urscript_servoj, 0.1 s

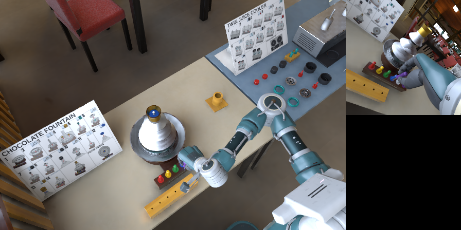R joints 88 21 -91 125 43 -100 101, 461 61 193, 15 0 -99, 99 -1 15, 5, tips 15 35 124, 24 53 125, 6 56 126, -10 41 57, -22 41 52. Torso joints 607. Base. Camera 161 302 1222, 43 -28 -86, -59 -81 -3
servoj([1.5344, 0.3620, -1.5913, 2.1775, 0.7462, -1.7453, 1.7575])
rq_move(242)
set_thumb([0.015, 0.035, 0.124])
set_index([0.024, 0.053, 0.125])
set_middle([0.006, 0.056, 0.126])
set_ring([-0.010, 0.041, 0.057])
set_little([-0.022, 0.041, 0.052])
set_torso([0.607])
set_base([0.000, 0.000, 0.0000])

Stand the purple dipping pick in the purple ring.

servoj([1.5345, 0.5375, -1.5833, 2.2132, 0.7354, -1.6495, 1.6552])
rq_move(255)
set_thumb([0.016, 0.047, 0.120])
set_index([0.023, 0.049, 0.123])
set_middle([0.006, 0.048, 0.122])
set_ring([-0.010, 0.043, 0.056])
set_little([-0.022, 0.042, 0.051])
set_torso([0.609])
